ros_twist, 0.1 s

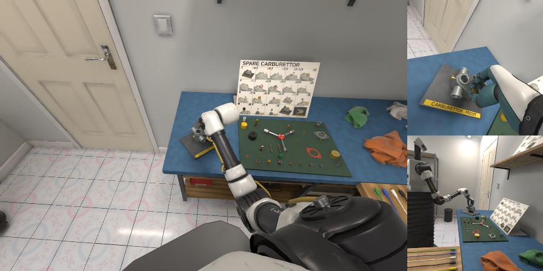R 540 -285 104, 5 0 -100, 100 -1 5, 6, tips 19 36 123, 23 54 124, 6 61 125, -10 42 56, -22 42 51. Base. Head -26 49. Camera 68 -37 694, 58 -28 -76, -43 -90 0

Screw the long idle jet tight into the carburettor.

twist: {linear: {x: 0.003, y: 0.000, z: -0.001}, angular: {x: 0.01, y: -0.01, z: 1.89}}
gripper: {position: 0.000}
thumb: {thumb_x: -0.005, thumb_y: 0.011, thumb_z: -0.003}
index: {index_x: 0.000, index_y: 0.000, index_z: 0.000}
middle: {middle_x: 0.000, middle_y: 0.000, middle_z: 0.000}
ring: {ring_x: 0.000, ring_y: 0.000, ring_z: 0.000}
little: {little_x: 0.000, little_y: 0.000, little_z: 0.000}
cmd_vel: {linear: {x: 0.000, y: 0.000}, angular: {z: 0.00}}
head: {pan: 0.00, tilt: 0.00}
